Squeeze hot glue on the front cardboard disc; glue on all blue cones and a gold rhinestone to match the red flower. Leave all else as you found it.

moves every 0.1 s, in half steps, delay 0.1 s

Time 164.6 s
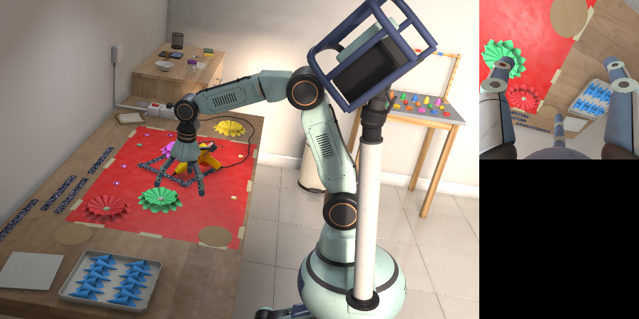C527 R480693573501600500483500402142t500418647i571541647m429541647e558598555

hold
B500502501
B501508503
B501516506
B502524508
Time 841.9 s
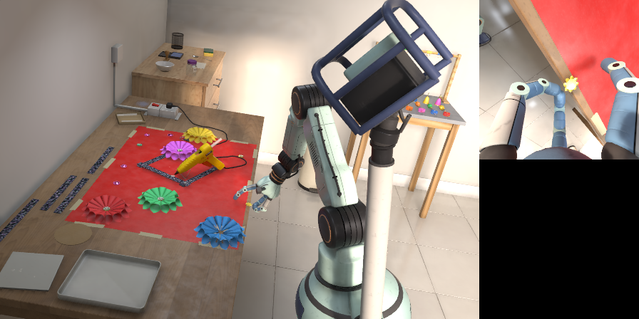C527 R545747630457590504464479591045t500494633i568539646m494504633e569617581

R500504500i502502500
R497506501i502502499
R496506500i503502499
R496506500
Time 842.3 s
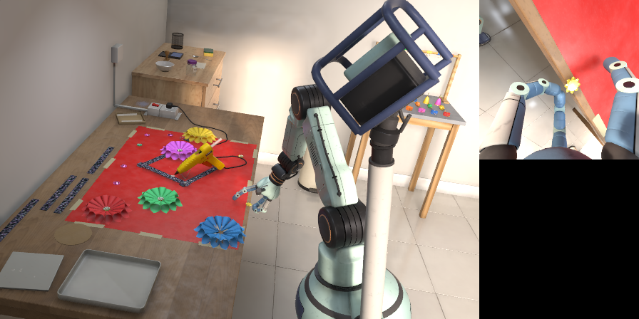C527 R545748630457590504464479591047t500494633i570541645m494504633e568617582

R496506500
R494504500i502501499
R496502500i502501499
R497500501
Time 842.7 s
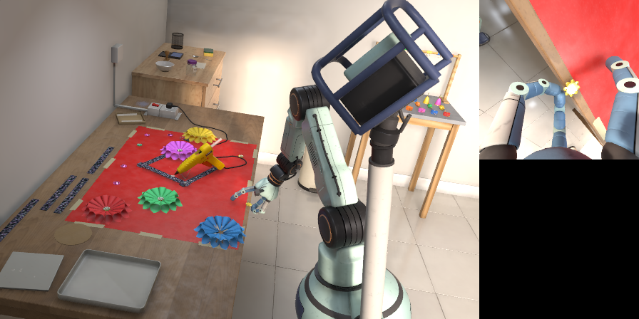C527 R543749630458590504464479591049t500494633i573542644m494504633e568618582

R498500499
hold
Ri501500500
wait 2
R497500501i501501500
R495500502501500498500
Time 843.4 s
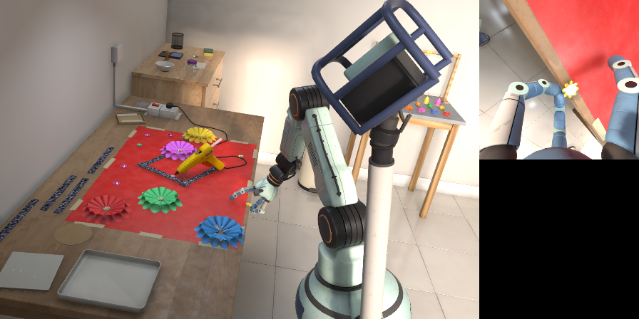C527 R543749630457590504464479591050t500494633i575543644m494504633e568618582

R495500502i501501500
R496498500i502501499
R496496500i502501499
R497494501i502501499
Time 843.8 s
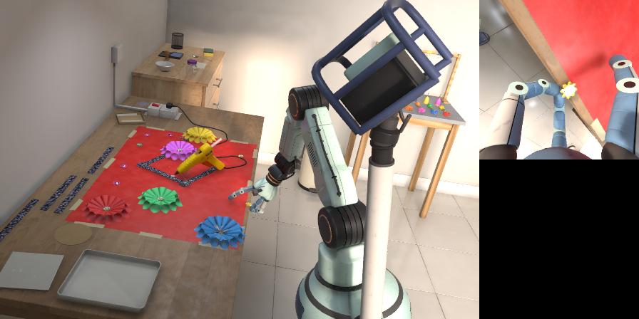C527 R542749630458591504464479591052t500493633i577544643m494504633e567618582

R497490501
R496488500
R496490500i501501500
R496490500
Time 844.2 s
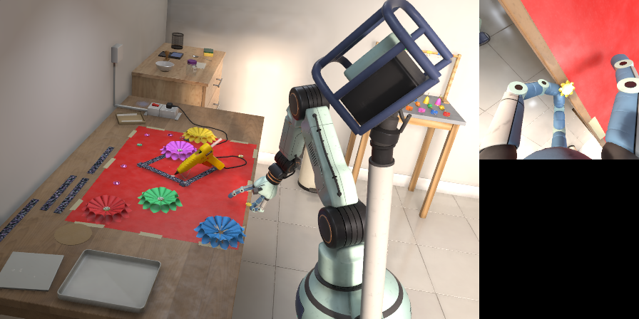C527 R542748630458591504464479591054t500493634i578545643m494504633e567617581

R494488500
R493488501
R491488501t500503498
R488488502
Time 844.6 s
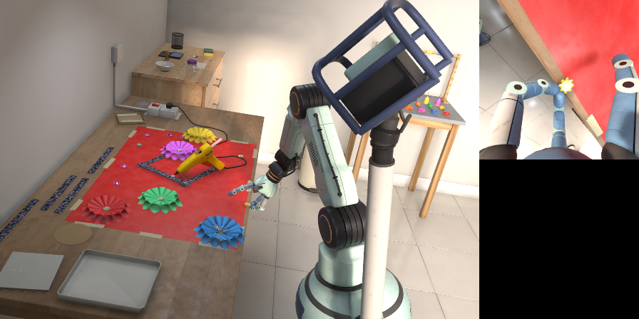C527 R542746631458591504464479591055t500492634i579546642m494503633e567616580

hold
hold
hold
hold
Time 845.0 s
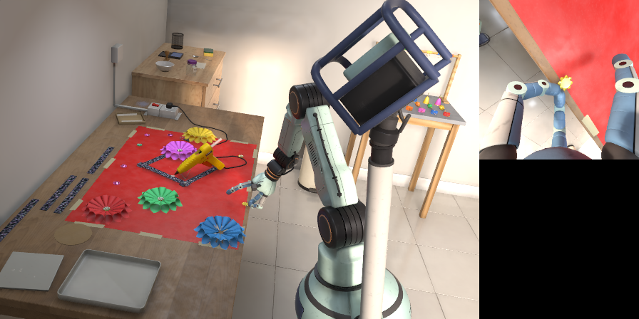C527 R541745631458591504464479591054t500493633i579546643m494504633e567615579

hold
R507492499499500497500
R513486499500500496500
R514482497500500494500
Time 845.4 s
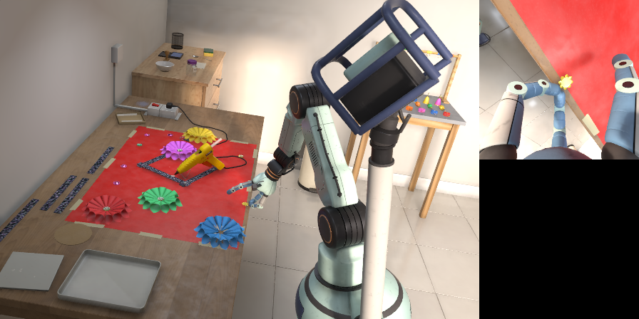C527 R542743631459591504464480591054t500493633i579546643m494504633e568614578

R514484497499500493500
hold
hold
R500500500
